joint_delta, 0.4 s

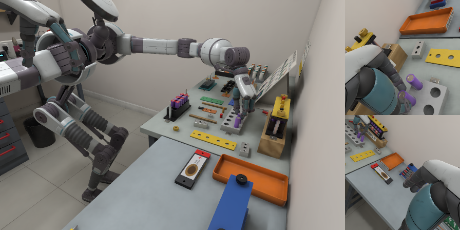R joints 147 111 -54 126 -72 102 -162, 340 -542 1161, 1 0 -100, 100 1 1, 119, tips 21 -14 152, 30 130 154, 6 130 155. L joints 124 16 -82 74 85 -59 -1, 885 -146 878, 1 0 -100, -53 85 0, 6, tips 21 -39 154, 24 -76 155, 9 -54 93. Torso joints 269. Base. Camera 733 -971 1296, -16 86 -49, 98 20 2

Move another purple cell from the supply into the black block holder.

Rt500500500i500500500 L504499504500502494500494t501485495i502514495m500500493 B500500500
